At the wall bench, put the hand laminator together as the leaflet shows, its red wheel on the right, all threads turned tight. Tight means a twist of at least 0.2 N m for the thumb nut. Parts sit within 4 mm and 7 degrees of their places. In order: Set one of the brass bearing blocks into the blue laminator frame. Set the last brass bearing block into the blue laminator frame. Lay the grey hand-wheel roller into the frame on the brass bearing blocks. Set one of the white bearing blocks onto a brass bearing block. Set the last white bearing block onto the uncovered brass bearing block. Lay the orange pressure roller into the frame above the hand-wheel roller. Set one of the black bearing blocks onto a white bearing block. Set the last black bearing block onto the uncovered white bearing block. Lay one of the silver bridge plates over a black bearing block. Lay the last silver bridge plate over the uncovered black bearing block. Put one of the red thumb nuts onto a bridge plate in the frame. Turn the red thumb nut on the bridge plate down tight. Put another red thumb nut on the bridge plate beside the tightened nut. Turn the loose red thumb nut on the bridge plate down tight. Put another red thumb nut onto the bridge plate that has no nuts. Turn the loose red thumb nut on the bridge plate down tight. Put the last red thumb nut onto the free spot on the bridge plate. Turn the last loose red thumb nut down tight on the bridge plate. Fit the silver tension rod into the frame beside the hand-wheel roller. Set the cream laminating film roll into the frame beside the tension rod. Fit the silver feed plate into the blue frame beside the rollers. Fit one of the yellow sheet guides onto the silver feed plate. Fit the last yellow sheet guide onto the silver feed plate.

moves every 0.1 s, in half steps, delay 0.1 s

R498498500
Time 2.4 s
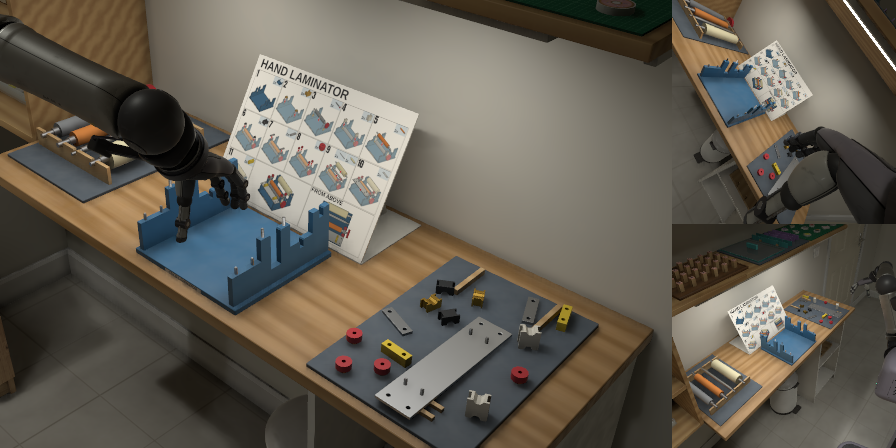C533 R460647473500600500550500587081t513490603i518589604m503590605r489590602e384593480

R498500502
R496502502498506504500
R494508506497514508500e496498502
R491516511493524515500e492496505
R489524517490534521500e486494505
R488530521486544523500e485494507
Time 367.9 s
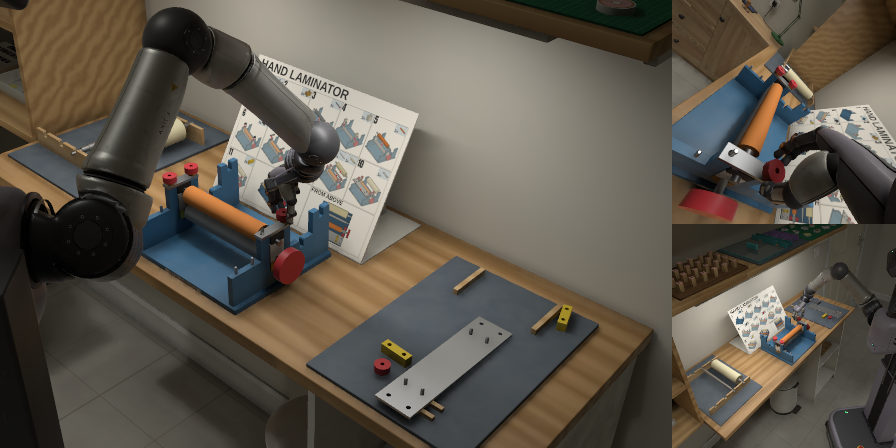C533 R480698559500600501441500581031t513517605i520560606m505560605r491536547e449605514

R498498496498354500500r500499504e537570535
R498498496498354500500r501499505
R500498496498354500500r501499504
R500498496498354500500r500499504
R500498498498360502500e471560542
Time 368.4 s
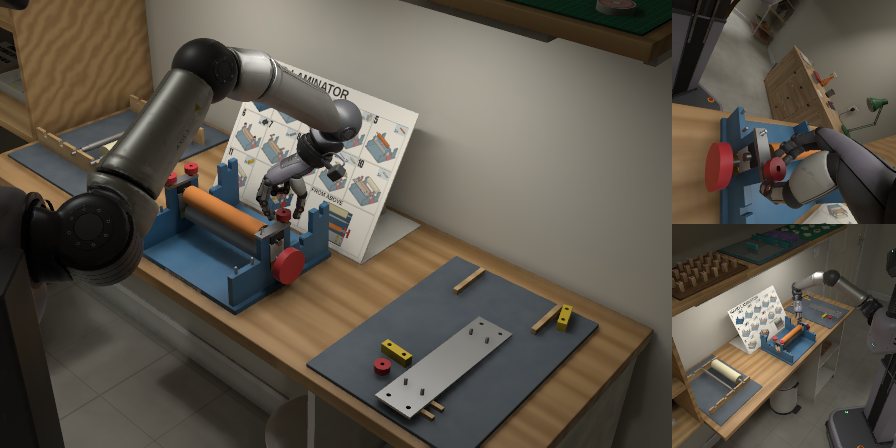C533 R480698559501600500400501496030t513518605i520561606m505560605r492534553e455618521

R498498498498398502500r500500502
R496498500500440502500
hold
hold
hold
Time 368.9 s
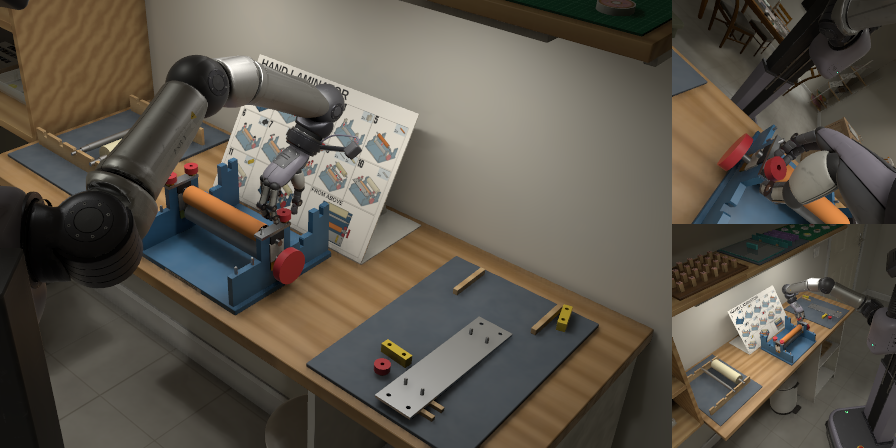C533 R480698559500600500423500436030t513518605i520561606m505560605r492534555e451626526

hold
Rt500505500i499494500m500496500
R498498498500502500500t500506500m500495500
R498498496500506500500t500506500m500495500
R498498498500510500500t500504499i500497499m500499499
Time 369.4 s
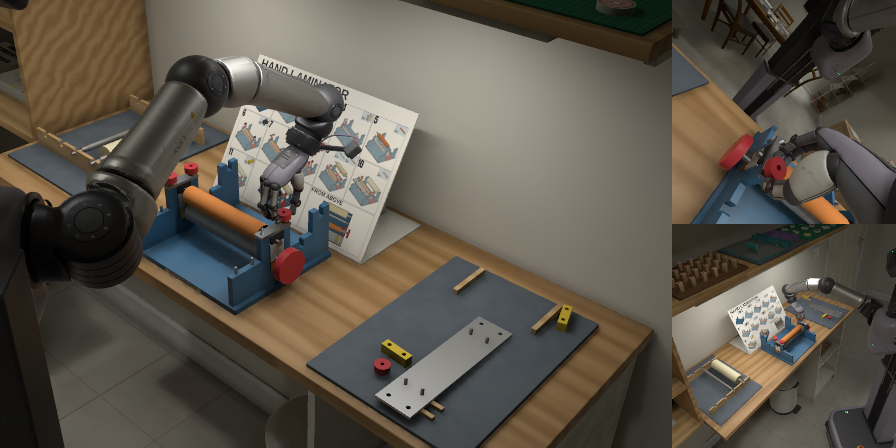C533 R480698559500600500423500436023t513521605i520557606m505557605r492534555e451626526

R500498498500516500500t501515495i499492497m500495497r500500498
R500498498500526500500t502524491i498488496m499490496
R498498498500546500500t503525491i498487496m499489496r500500497
R498498498500568498500t504527489i498485495m499488495
R496498498500600498500r500500498
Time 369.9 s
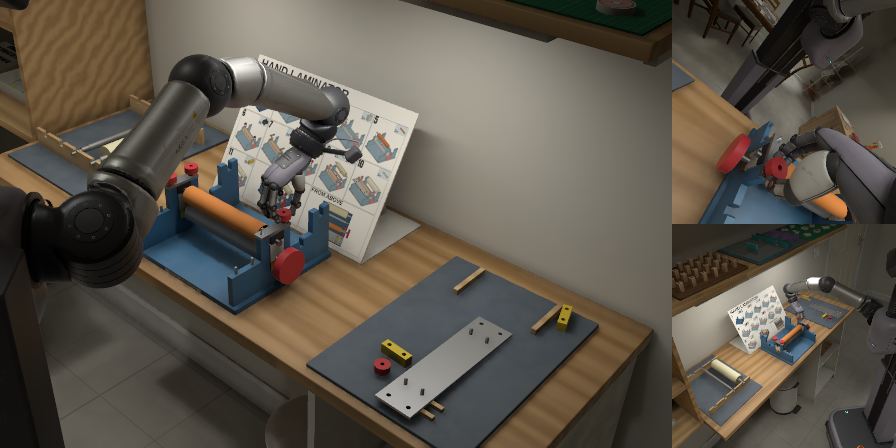C533 R481698559500600500413500450019t512524604i520556605m505556604r492534553e452625526

R496498498500624498500i498484495m500488495r500500498
R496496498502642500500t504525490i498485495m500489496r500500498
R496496498502650500500t504524491i498486496r500500498e489428461
R498496500502654500500t504521492i498489496m500492497r500500498
R498496500500656500500t503519494i498490497m500493498r500500498
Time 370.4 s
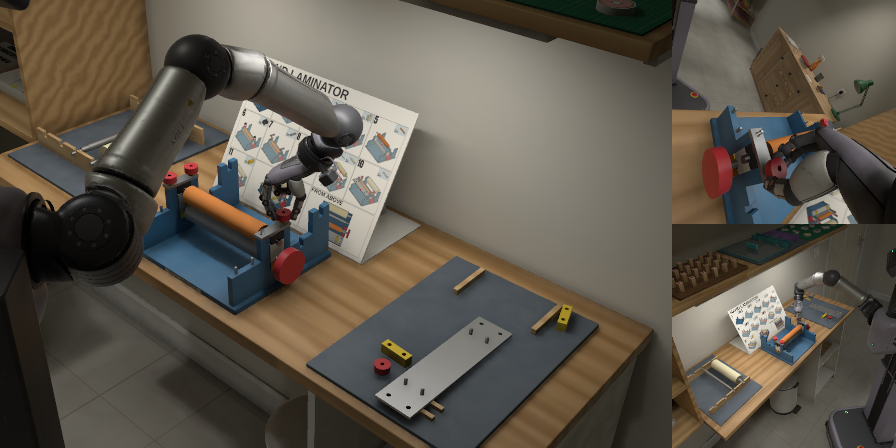C533 R480698559500600500405500532019t512523604i521555605m505555604r492534550e452616521

R498496500500656500500t503516496i498492498m500495499r500501498
R498496500500656500500t503514496i498493498m500496499
R498498500500654500500t503513497i498494499m500497499r500501499e420450476
R498498500500654500500t503512497i499495499m500498499r500501499
R498498498500654498500t502511497i499496499m500499499
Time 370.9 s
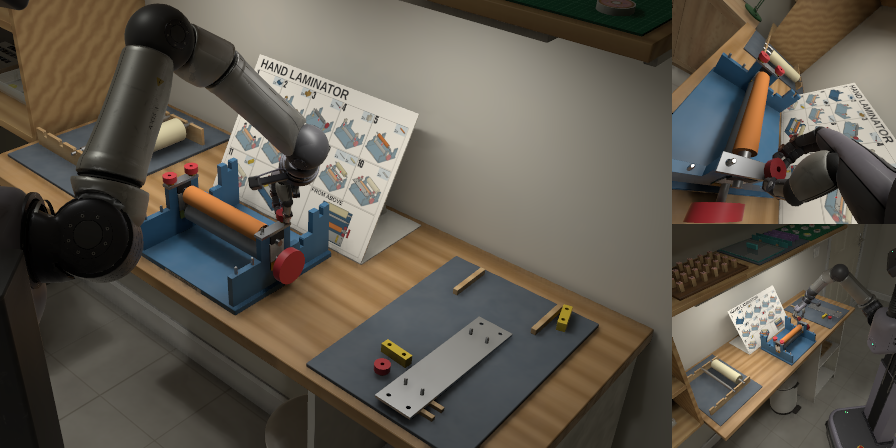C533 R480698559500600500480500598020t512522605i520555605m505554605r492535548e442604515

R498498498500654498500
R498498498500654498500t502510498
R498498500500648498500t503514496i499494498m500496499
R496498500500608498500t503518494i499492497m500494498
R496496500500564498500t504520494i499491497
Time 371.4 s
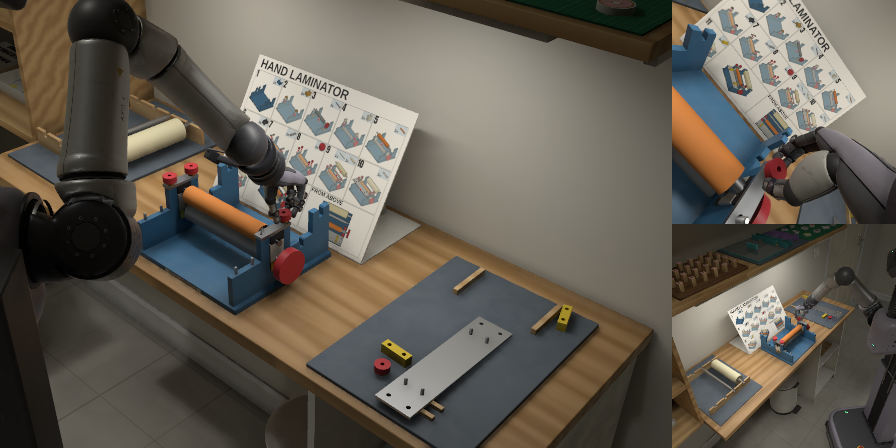C533 R480698559499600500573501568020t512522604i520555605m505555605r492536547e424600513

Ri498490497m500493498
R498496500t504520493i498489497
hold
Rt503520494
R498498500500498500500t502515496i499492498m500495498
R498498500500488500500t501505499i499497499m500498499
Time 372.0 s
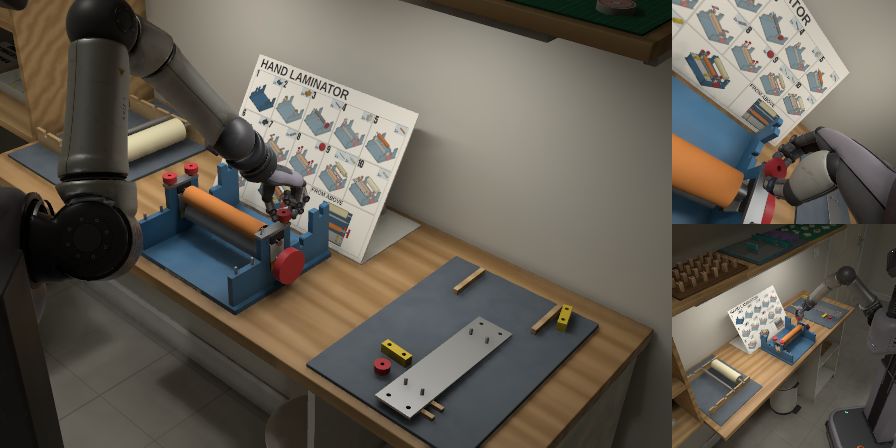C533 R480698559500600500585500553019t513523604i520555605m505555605r492536547e424599512

R498498500500472500500t500499500i500501500m500501500
R498498500500434500500t500498500i500502500m500502500
R498498500500398500500t500497500i500503500m500504500e508516519
R498498500500372500500i500504500m500504500
R498498498500360502500i500503500
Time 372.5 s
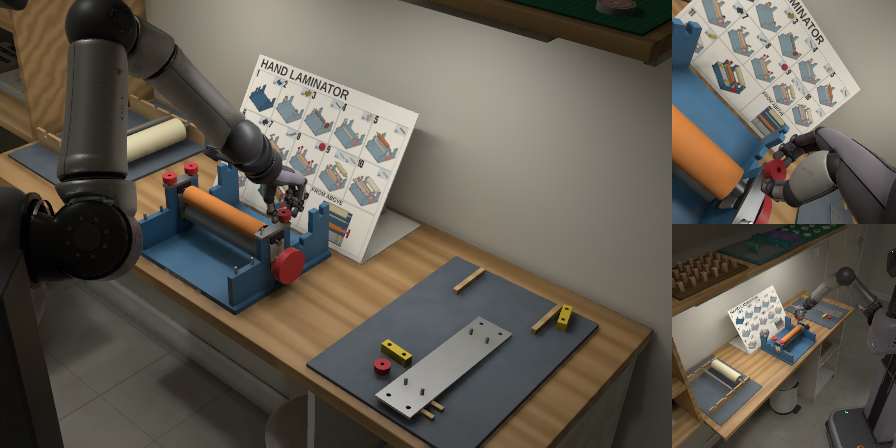C533 R480698559500600500567500574025t513519605i520557605m505557605r492536547e423600513

R498498498500354502500
R498500496500352502500
R498500496500352502500t500500499
R498500496500354502500
R498498496500354502500
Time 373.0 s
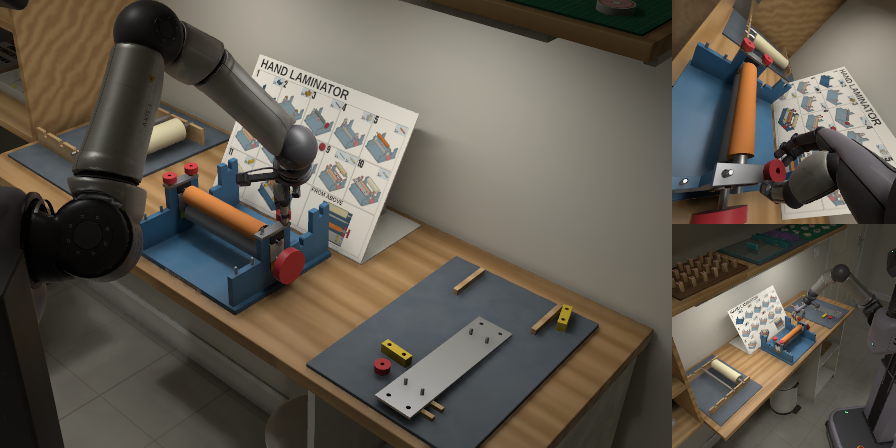C533 R480698559501600500477500597030t513518605i520560605m505560605r492536547e440603515

R500498494500354502500
R500498494500354502500
R500500496498354500500r500499502
R500500496498354500500t500500501r500499504
R498498498498354500500r500498505
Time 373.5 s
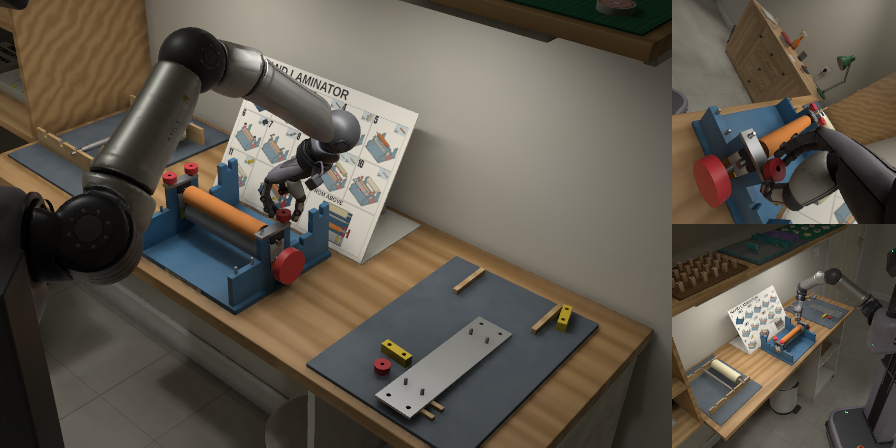C533 R480698559500600500406500535030t513518604i520560605m505560605r492536547e452614520

R498498498500354500500r500499505
R498498498500360502500r500499504e486550529
R498498498500396502500r500500503
hold
Rm501501500
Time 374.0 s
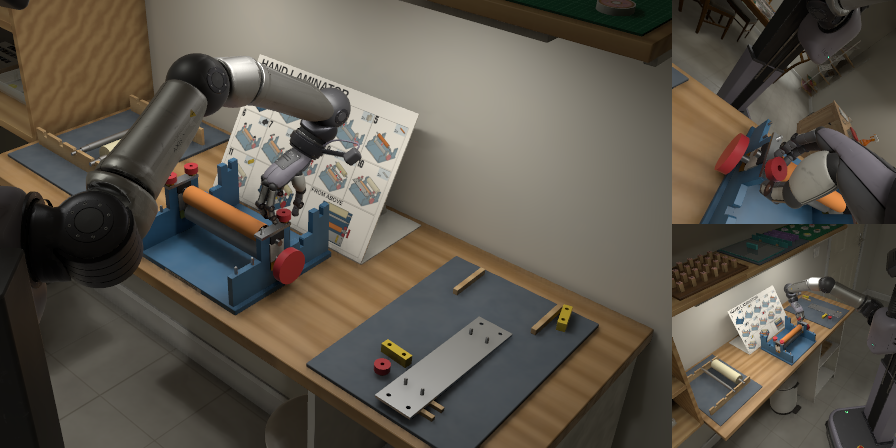C533 R480698559500600500417500445030t513518605i520560605m505560605r492534554e451626526

hold
hold
hold
Rt500505500i500495500m500496500
R498498498500502498500t500506500i500494500m500495500
R498498498500504498500t500506500
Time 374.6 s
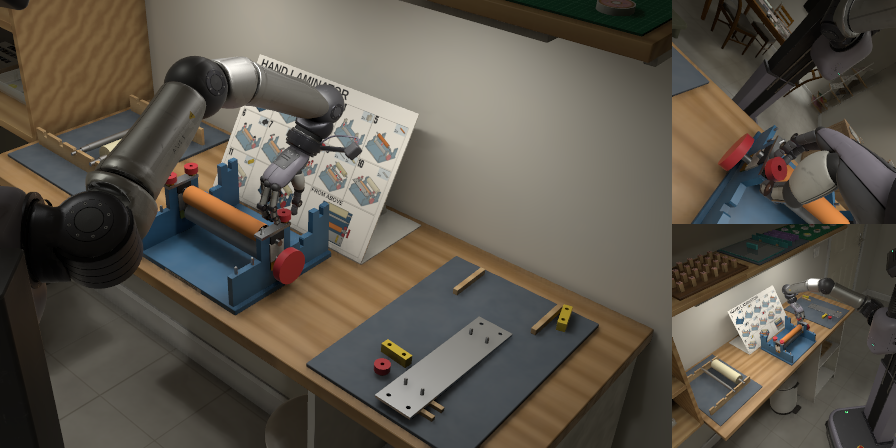C533 R480698559500600500423500436029t513519605i520559606m506560605r492534555e450626527

R498498498500508498500t500504499i499498499m500499500
R498498498500516500500t501515496i499492498m499495498r500500499
R498498498500526500500t502525491i498488496m499490496r500500497
R498498498500546500500t502525490i498487496m499489495
R498498498500568500500t503525490i498486495m500488495
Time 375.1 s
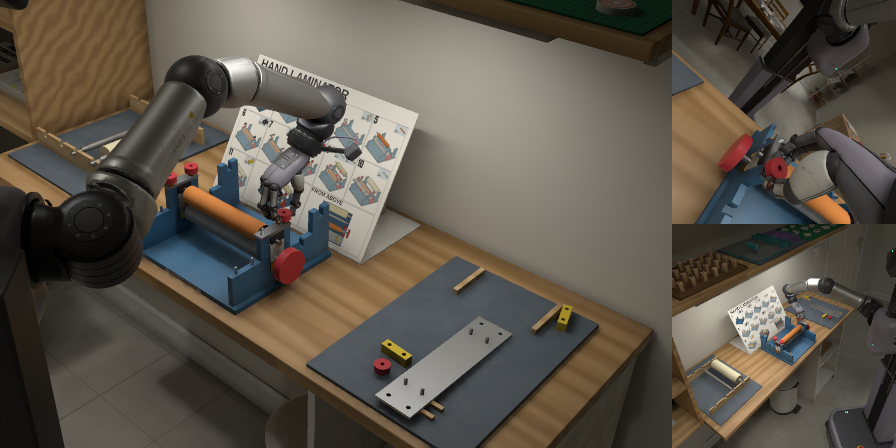C533 R480699559500600500419500442020t513524604i520556605m505556605r492534554e451626527

R496498498500600500500t503523492i498486496m500489496r500500498
R496496498502626500500t503522492i498487496r500500498e513448467
R496496498502644500500t503521493m500490497r500500498
R498496500502652500500t503518494i498490497m500493498r500500498
R498496500500654500500t503515495i498492498m500494498r500500498
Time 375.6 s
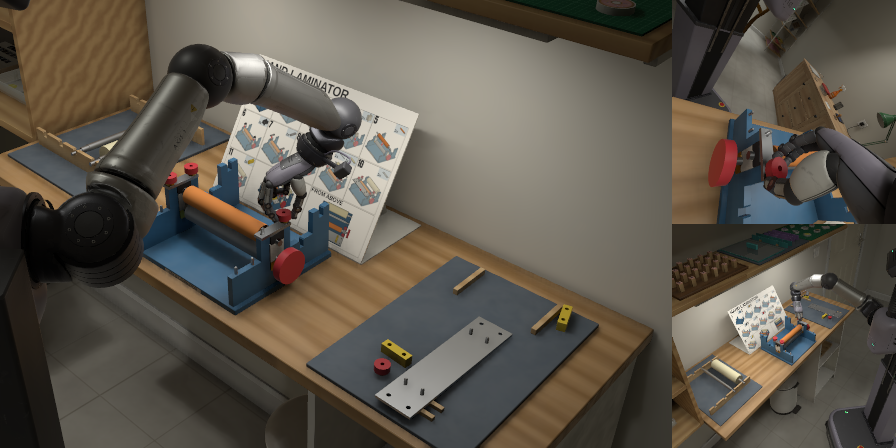C533 R480699559500600500400500502019t512524604i521555605m505555605r492534551e453619522

R498496500500654500500t503513496i498493498m500495498r500501498e459430465
R498498500500654500500t503512497i498494499m500496499
R498496500500654500500t502512497r500501499
R498496500500654500500t502515496i499493498m499496498r500501499
R498498500500654500500t502514496i499494498
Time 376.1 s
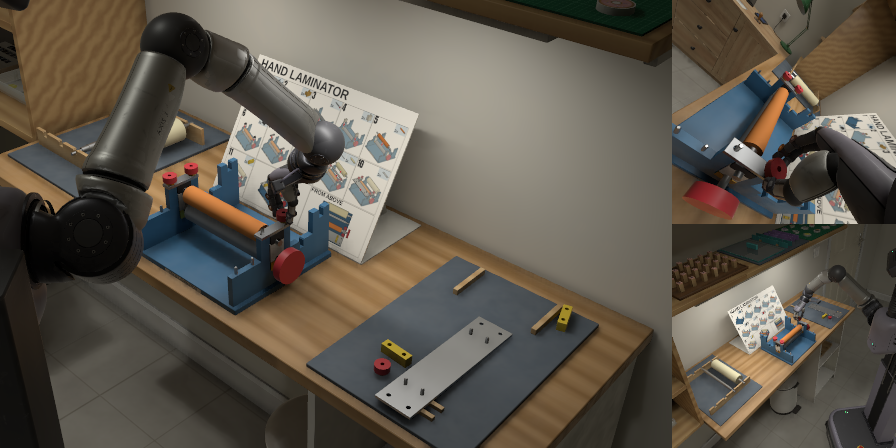C533 R480698559500600500451500587021t513522605i520555606m506555605r492535548e445606516

R498498500500654498500
R498498498500656498500t502513496m500497499
R498498498500656498500t503517495i499494498m500496499
R498496498500648498500t503519495i499492498m500495499
R498496498500608498500t503519494m500494498
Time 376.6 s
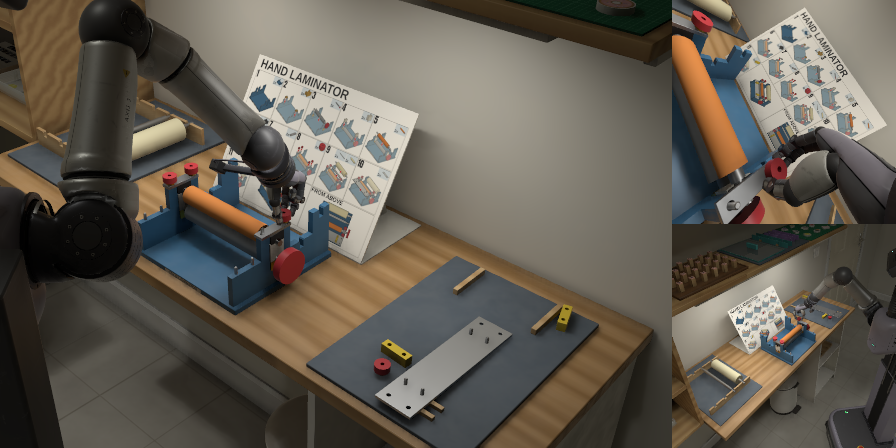C533 R480699559499600500550501586020t512522604i520554605m505555605r492536547e425601514

R498496500500562498500i498491497
Rt503517495
Rt503515496i498491498m500495498
R498496500i498492498
Rt503515496
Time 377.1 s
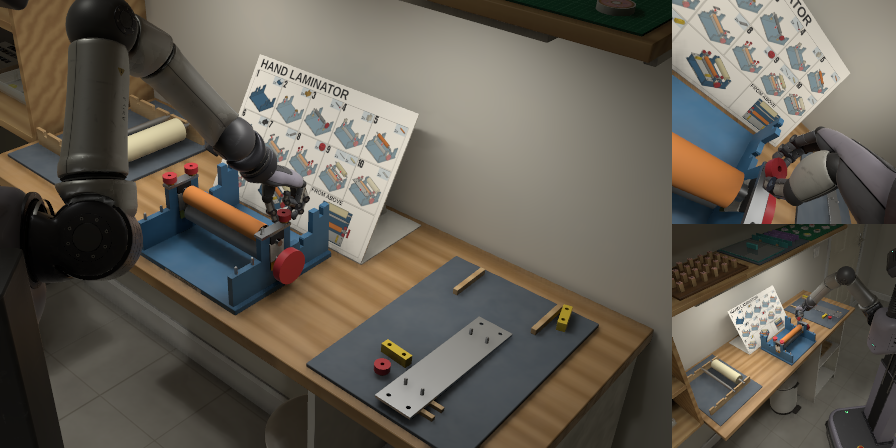C533 R480699559500600500584500554020t512523604i520555605m505555605r492536547e424599512

Rt502511497i499495498m500497498
R498498500500488500500t501504499i500498499m500499499
R498498500500472500500t500499500i500501500m500501500
R500498500500434500500t500498500i500502500m500502500
R498498500500400500500t500497500i500503500m500503500
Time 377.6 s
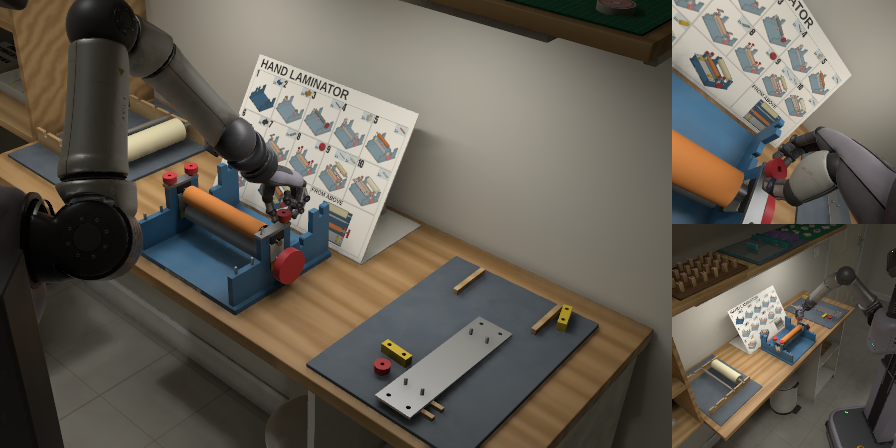C533 R480699559500600500582500557022t512521605i520555605m505556605r492536547e424599513

R498498498500372500500t500497500i500504500m500504500
R498498498500358500500m500502500e573512510
R500498496500354502500i500503500r500500501
R498498496500352502500r500499504
R498498496500354502500t500501500
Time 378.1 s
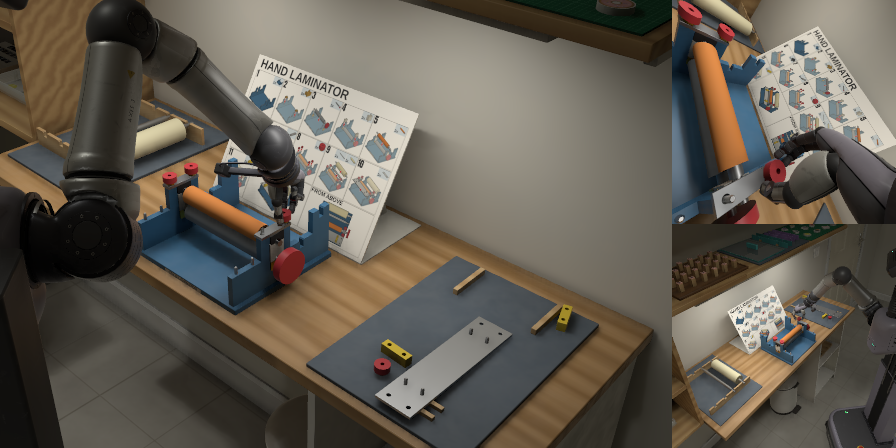C533 R481698559501600499517500599030t513517605i520560606m505560605r492536547e431602515

R496500496500354502500m500501501r500499504
R498500494500354502500r500499503
R498500494500352502500r500499503
R500498496500352502500
R500498496498354500500i500499500
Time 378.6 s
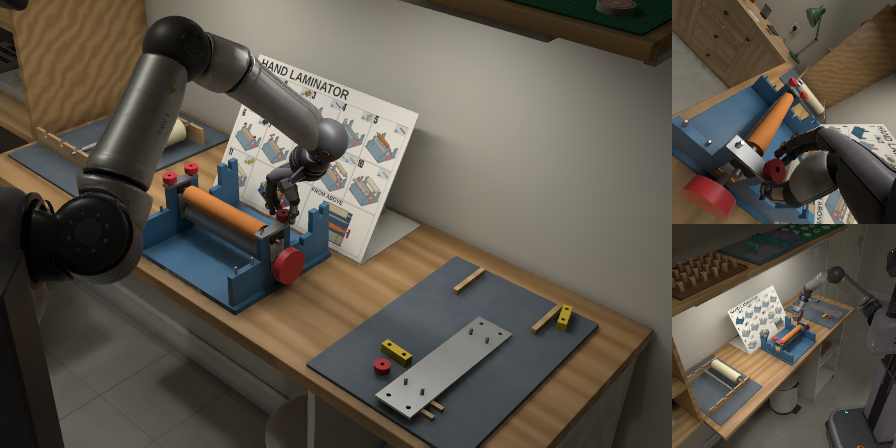C533 R480698559500600500427500568031t513518605i520561605m505561606r492534553e448610518

R498498496498354500500r500500501
R498498496498354500500
R498498498500354500500r500500501e501560534
R498498498500362502500
R498498500500398502500
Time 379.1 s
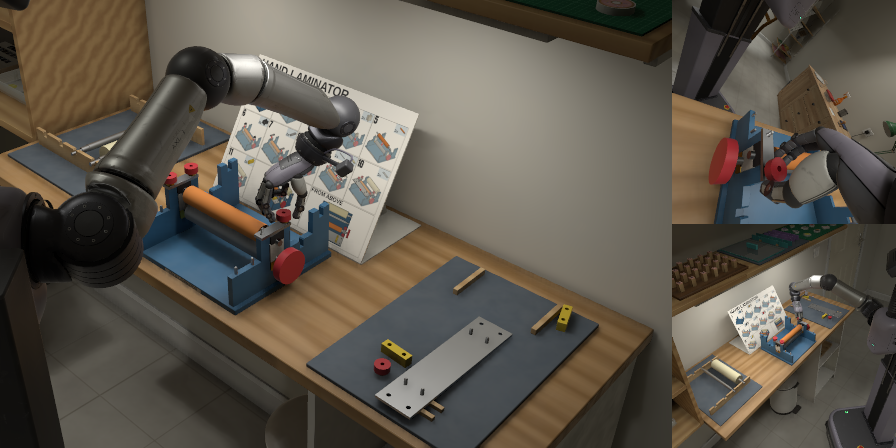C533 R480699559501600500403501476030t513518605i520560605m505561606r492534555e452623525

R498498498498440500500
hold
hold
hold
hold
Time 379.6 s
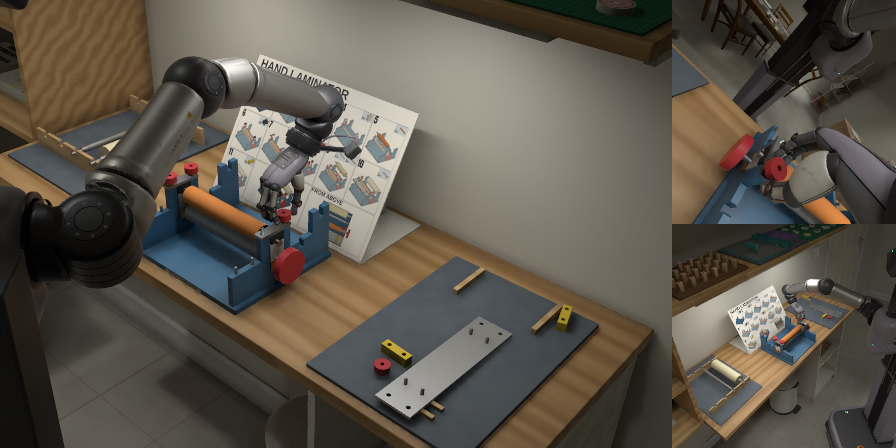C533 R480699559500600500423500436030t513518605i520560605m505561606r492534555e450627527

Rt500505500i500495500m500495500
R498498498500502500500t500506500m500494500
R498498498502506500500i500495500
R498498498502510500500t501511497i499495499m500495498
R498498498502516500500t502523491i498489496m500490495r500500498
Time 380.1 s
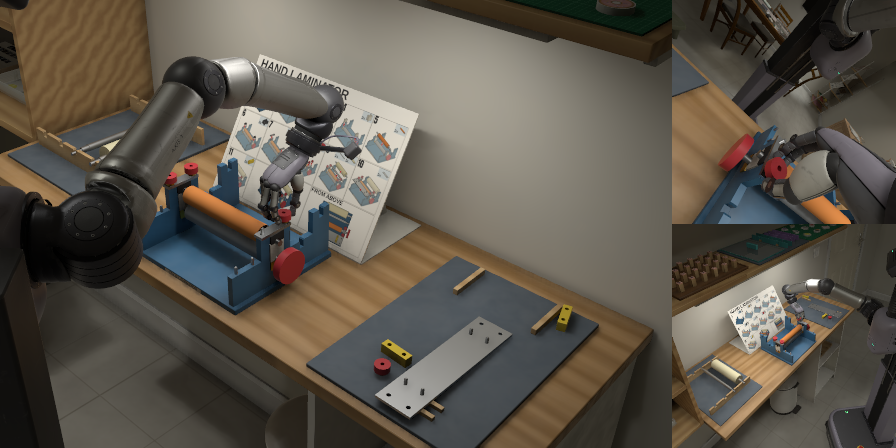C533 R480699559500600500423500436023t513521605i520557606m505557606r492534555e450627527

R498498500500526500500t503527489i498487495m500488494
R498498498500546500500t502523491i498489496m500490495r500500497
R498496498500568500500t502523492i498488497m500489496
R498496498500598500500r500500498e518464475
R498496498500624500500t503522492r500500498
